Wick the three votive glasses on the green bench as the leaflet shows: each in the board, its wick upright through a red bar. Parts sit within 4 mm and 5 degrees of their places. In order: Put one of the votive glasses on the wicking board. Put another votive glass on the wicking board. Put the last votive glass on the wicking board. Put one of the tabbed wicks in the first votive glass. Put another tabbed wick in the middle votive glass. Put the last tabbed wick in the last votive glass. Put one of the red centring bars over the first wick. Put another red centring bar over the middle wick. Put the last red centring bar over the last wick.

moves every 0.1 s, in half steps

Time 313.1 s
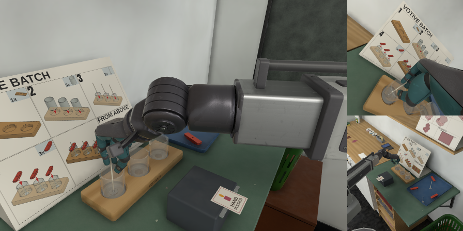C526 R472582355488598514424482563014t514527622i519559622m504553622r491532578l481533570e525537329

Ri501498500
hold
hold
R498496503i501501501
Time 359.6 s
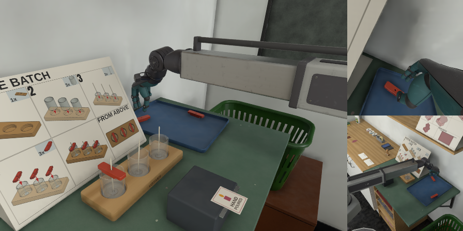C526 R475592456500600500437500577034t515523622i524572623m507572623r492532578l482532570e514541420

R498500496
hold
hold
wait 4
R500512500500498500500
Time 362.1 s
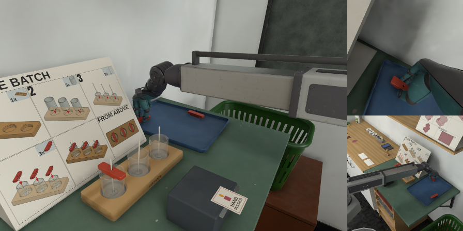C526 R476604456500600500436500577018t515528623i524561623m507561624r492532578l482532570e514551420

Rt501511496i499496499m499497498r500499497l500500498
Rt502517494i499493498m499494497r500499496l501499496
Ri499493498r500499496l502499496
Ri499492498m500492497r500499496l502500496
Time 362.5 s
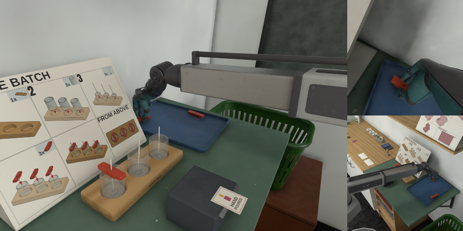C526 R476604456500600500436500577015t515531621i524561622m506562623r492531575l483531566e514551420

Rr500499496l501500496
Rt501514496r500499496l501499496
Rr500499496l501499496
R500498500r500499496l501500496
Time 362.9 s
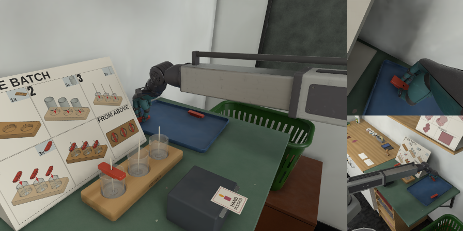C526 R476604456500600500436500577015t515531622i524561622m507561623r492529570l484530561e514551420

R500486500
R498472499500502500500r500499496l500500498
R498448499500508500500
R500424500500514500500r500500496l500500499
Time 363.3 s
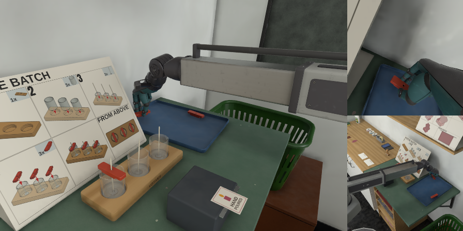C526 R476596456500600500439500579015t515531622i524561622m507561623r492528567l484530558e514546419

R500406500500520500500
R498398499500524500500
R498396496500528500500r500500497
R499398492500530500500
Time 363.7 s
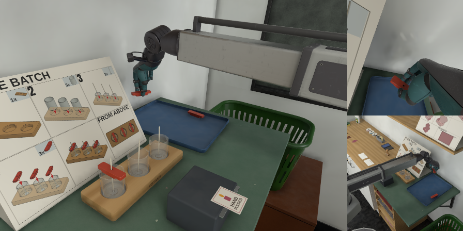C526 R476574455499600500455499589015t515531622i524561622m507561623r492529565l484531557e511528416

R502412474500532497500
R503428452500534497500
R506454429500536500500
R506476412500536500500
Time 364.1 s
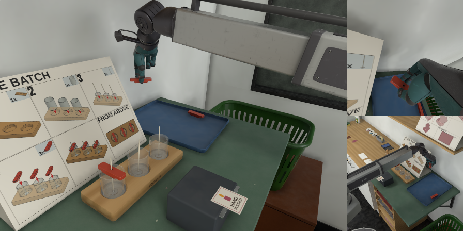C526 R477561444499600500479500598015t515531622i524561622m507561623r492528565l484531556e507514405

R508490400500536497500
R508498396500536497500
R510504394500534497500
R511504393498534499500
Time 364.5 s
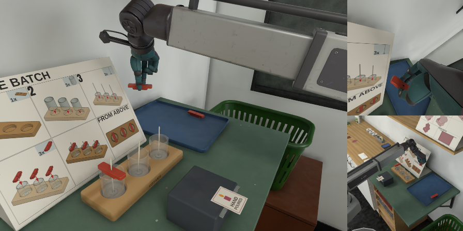C526 R479560422499600501505499600015t515531622i524561622m507561623r492528565l484531556e504513384

R511502393498534499500
R511502393498534499500
R508504393498532499500
R508504393500530497500
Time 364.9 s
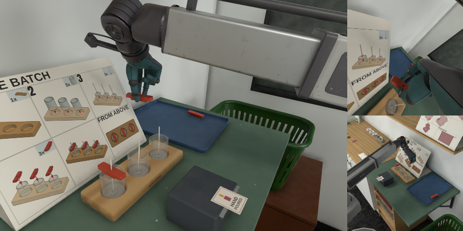C526 R482560399499600501530499596015t515531622i524561622m507561623r492528565l484531556e501513364

R510508394500528497500
R509516399497528498500
R507532418497528498500
R506546439498524499500
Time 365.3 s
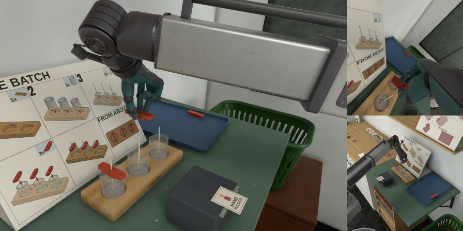C526 R484564379500600501549499587015t515531622i524561622m507561623r492528565l484531556e498516347

R501544466498518499500
R501534486498510499500
R498518499
hold
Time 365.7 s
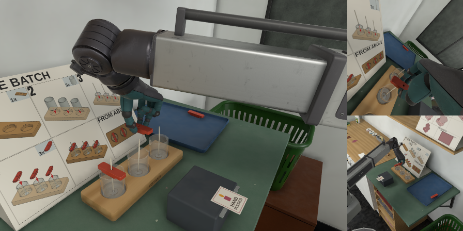C526 R484570376500600501554499584015t515531622i524561622m507561623r492528565l484531556e496522344

R499502502497500500500
hold
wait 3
R500500503
hold
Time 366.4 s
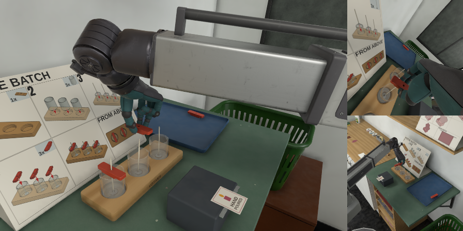C526 R484570376500600500554500584015t515531622i524561622m507561623r492528565l484531556e496522344

hold
hold
Rt501511496i498494498m499494497
Rt500509497i499495499m499495498
Rt500508498i499496499m500496498
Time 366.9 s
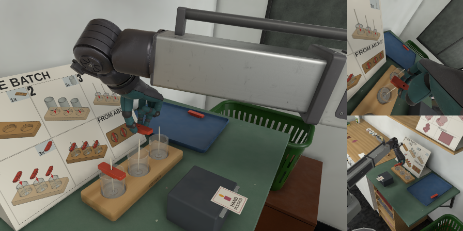C526 R484570376500600500554500584016t515531622i523561622m506561623r492528565l484531556e496522345

Rt500507498m500497499
Rt500506498i499496499r499501499l500500502
Rt500506498i499497499m500497499r499501500l500500503
R499502502t500505499r500501501l500500504
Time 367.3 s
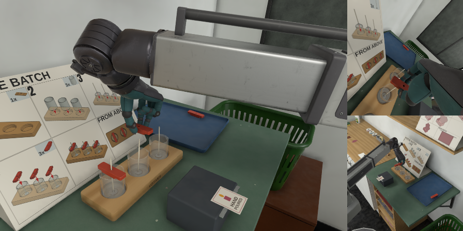C526 R484570376500600500554500584016t514530622i523561622m506562623r492529565l483531557e496522345

R498512506i500498500r500500501l500500504
R497522510498502499500t501505499r500500501l501500504
R496530509m500498499r500500501
R496530505l501501503
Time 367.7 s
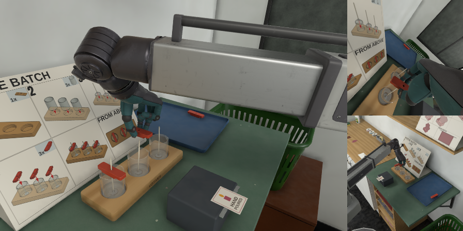C526 R484574378500600499555500584017t514530622i524561623m507562623r492529568l483530561e495525346

R499526502499500502500
R500524500r499500500
R498528499500500500500
R496532495
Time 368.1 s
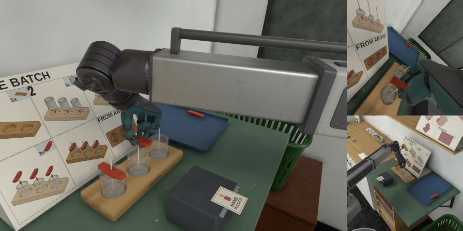C526 R483580377500600499555501584017t514530622i524561623m507562623r492530570l483531562e495530346

R498534493503500500500
R499532494
R498526499
R497518500
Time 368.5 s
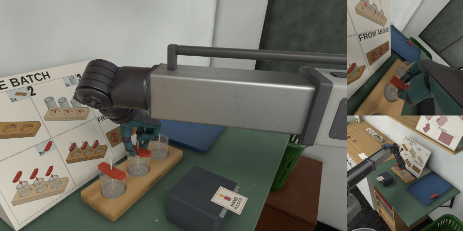C526 R483587376500600500555500584017t514530622i524561623m507562623r492530570l483531562e495536344

R499510502
hold
hold
hold
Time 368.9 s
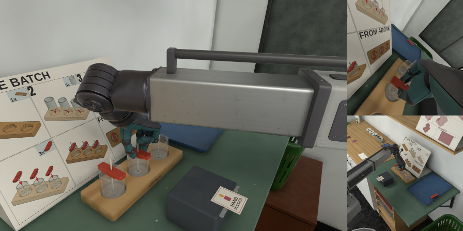C526 R483588376500600500555500584017t514530622i524561623m507562623r492530570l483531562e495537344

Rt500502500i500499500m500499500r500500499l500500501
R499498502t500501500i500499500m500501500r500500501l500500501
R499496502t500499500i500501500r499500500l501500500
R500492500r500500499l501500500
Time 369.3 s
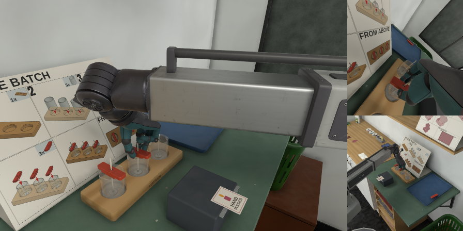C526 R483588376500600500555500584019t514529623i524562623m507563623r491530571l483531562e495537345

R500482500t500499500i500502501m500501500r500500499
R499470502t500499500m500502500
R499458502t500495500i500505500m500505500r499500500
R500450503500498500500t501493500i500510500m500508500r500501503l500500504
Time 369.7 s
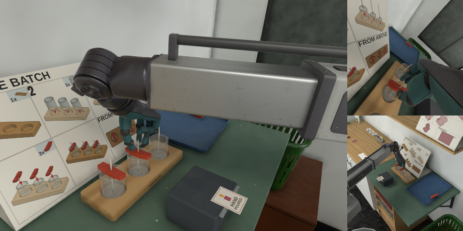C526 R483580376500600500555500584026t514526623i524565623m507567623r491530571l483531562e495532344

R504458505500494500500t501491499i500513500m500510500l500500505
R506468515500490500500t501490500i500513500m500511500r500501503l500500505
R518476539500482500500t500489500i500511499m499511500r500501503l500500504
R531480566500476500500t500489500i500510499m499511500r500501503l500501502
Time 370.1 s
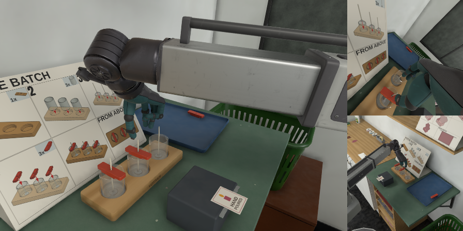C526 R486574382500600500546500589053t515513622i524581623m506581623r492531576l482531568e499525347

R538486579500476500500t500489500i500510499m500511500l500501502
R540494583500476500500t500489500i500510499m500511500r500500501l500501502
R545500589500470500500t500489500i500510499m500511500r500500501l500501502
R548502596500466500500t500491499i500509498m500509499l500501502
